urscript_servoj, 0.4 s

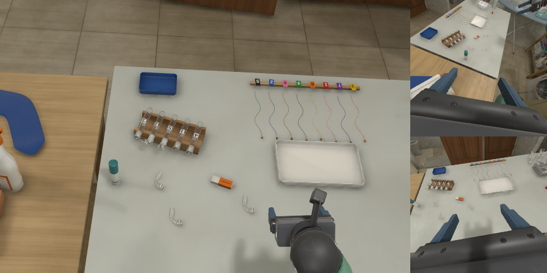R joints -11 63 34 134 -128 82 27, 603 -581 286, 76 -15 -63, -10 -99 11, 95. L joints 74 44 -59 101 -69 68 -32, 798 77 329, 3 -78 -62, -100 -7 3, 92. Torso joints 678. Camera 85 -249 1254, 60 -13 -79, -12 -99 7
servoj([-0.1873, 1.1079, 0.5918, 2.3337, -2.2332, 1.4350, 0.4689]) # right
rq_move(35) # right
servoj([1.2977, 0.7640, -1.0314, 1.7704, -1.2095, 1.1816, -0.5646]) # left
rq_move(42) # left
set_torso([0.678])

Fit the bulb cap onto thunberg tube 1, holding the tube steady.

servoj([-0.0027, 1.3313, 0.2419, 2.2436, -2.1956, 1.3548, 0.6974]) # right
rq_move(56) # right
servoj([1.3441, 0.6469, -1.1066, 1.7183, -1.2961, 1.2369, -0.5810]) # left
rq_move(63) # left
